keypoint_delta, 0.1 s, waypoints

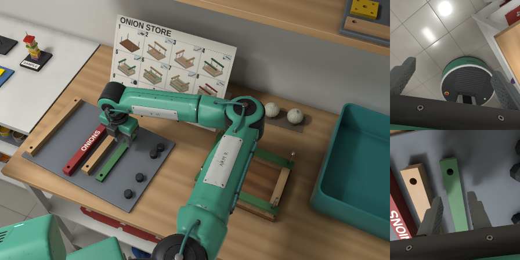R -208 1009 677, 0 100 -1, 89 0 -46, 36. L -702 849 521, 0 100 0, 91 0 40, 110. Base. Camera 1060, 2 81 58, 100 -2 0

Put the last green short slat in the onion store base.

R493523486501500500501499500 L500500500500500500500500500 B500500500
